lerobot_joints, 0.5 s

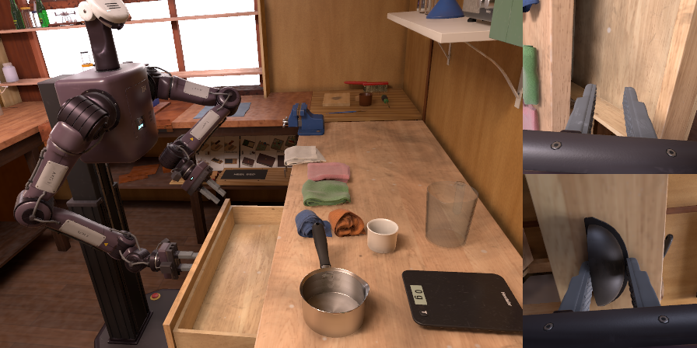R joints -41 14 -26 89 41 41 -69, 316 -197 769, 100 -3 2, -2 0 100, 33. L joints 73 16 -132 127 46 -93 -5, 359 -27 911, 75 -15 -65, -66 0 -75, 27. Torso joints 753. Base. Camera 684 -1155 1514, -14 90 -42, 99 12 -7
{"right_j1.pos": -41.0, "right_j2.pos": 13.6, "right_j3.pos": -26.2, "right_j4.pos": 88.9, "right_j5.pos": 41.4, "right_j6.pos": 41.0, "right_j7.pos": -69.3, "right_grip.pos": 30, "left_j1.pos": 73.3, "left_j2.pos": 16.1, "left_j3.pos": -131.6, "left_j4.pos": 126.6, "left_j5.pos": 46.1, "left_j6.pos": -93.1, "left_j7.pos": -5.4, "left_grip.pos": 25, "t1.pos": 753.0, "forward.pos": 0.0, "left.pos": 0.0, "turn_left.pos": 0.0}

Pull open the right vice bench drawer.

{"right_j1.pos": -43.5, "right_j2.pos": 13.6, "right_j3.pos": -26.2, "right_j4.pos": 89.2, "right_j5.pos": 42.4, "right_j6.pos": 42.9, "right_j7.pos": -68.7, "right_grip.pos": 0, "left_j1.pos": 73.5, "left_j2.pos": 15.8, "left_j3.pos": -131.7, "left_j4.pos": 126.6, "left_j5.pos": 46.0, "left_j6.pos": -93.3, "left_j7.pos": -5.1, "left_grip.pos": 25, "t1.pos": 753.1, "forward.pos": -0.1, "left.pos": 0.0, "turn_left.pos": 0.0}
